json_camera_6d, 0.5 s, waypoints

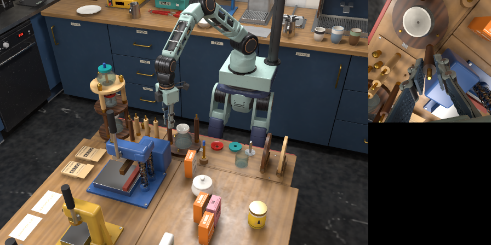R -66 -2 1663, 3 80 60, 52 50 -69, 20. Base. Camera 1172, -3 -80 -60
{"arm": {"position": [-0.066, -0.002, 1.663], "rotation": [0.853, -0.331, 0.404, 0.521, 0.502, -0.690], "gripper": 0.020}, "base": [0.000, 0.000, 0.000]}

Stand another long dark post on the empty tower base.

{"arm": {"position": [-0.030, 0.020, 1.661], "rotation": [0.522, -0.525, 0.672, 0.852, 0.295, -0.432], "gripper": 0.012}, "base": [0.000, 0.000, 0.000]}
